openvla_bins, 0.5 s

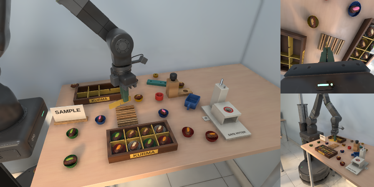R -61 18 681, 2 82 58, 56 47 -68, 2. Base. Camera 1286, -2 -81 -58

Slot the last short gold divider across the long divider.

107 107 159 127 72 87 0 128 128 128
